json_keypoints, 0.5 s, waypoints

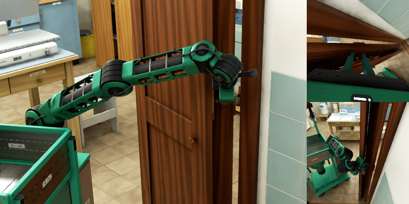R 266 -773 1102, 75 12 -66, -65 -11 -76, 29. Camera -1425 -969 1795, 89 24 -38, 24 -97 -4
{"arm": {"points": [176.1, -787.4, 1180.6, 281.4, -769.9, 1120.4, 249.7, -775.3, 1083.4]}}

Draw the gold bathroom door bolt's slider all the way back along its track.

{"arm": {"points": [202.3, -779.1, 1146.1, 308.7, -745.7, 1095.6, 281.2, -754.2, 1055.9]}}
